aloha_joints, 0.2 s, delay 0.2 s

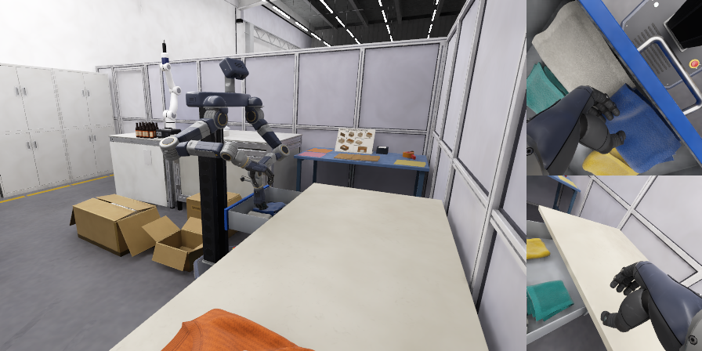R joints 102 64 -100 107 101 -50 -45, 406 -285 964, 14 24 -96, 75 60 26, 44, tips 15 17 124, 21 77 125, 4 76 125, -12 77 122, -27 79 109. L joints 3 37 -106 80 32 -86 6, 238 35 726, 6 77 -64, -9 64 76, 27, tips 15 -26 124, 21 -68 125, 4 -68 125, -13 -68 121, -28 -71 109. Torso joints 639. Base. Camera 1019 -1448 1346, -45 86 -25, 88 47 1
[0.053, 0.642, -1.856, 1.399, 0.563, -1.503, 0.113, 0.29, 0.015, -0.026, 0.124, 0.021, -0.068, 0.125, 0.004, -0.068, 0.125, -0.013, -0.068, 0.121, -0.028, -0.071, 0.109, 1.777, 1.113, -1.746, 1.864, 1.756, -0.868, -0.781, 0.46, 0.015, 0.017, 0.124, 0.021, 0.077, 0.125, 0.004, 0.076, 0.125, -0.012, 0.077, 0.122, -0.027, 0.079, 0.109, 0.639, 0.000, 0.000, 0.000]

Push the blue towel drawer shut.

[0.045, 0.643, -1.849, 1.395, 0.565, -1.504, 0.112, 0.28, 0.015, -0.025, 0.124, 0.021, -0.068, 0.125, 0.004, -0.068, 0.125, -0.013, -0.068, 0.121, -0.027, -0.070, 0.109, 1.778, 1.113, -1.746, 1.864, 1.756, -0.868, -0.781, 0.46, 0.015, 0.016, 0.125, 0.021, 0.077, 0.125, 0.004, 0.076, 0.125, -0.012, 0.077, 0.122, -0.027, 0.079, 0.109, 0.639, 0.000, 0.000, 0.000]
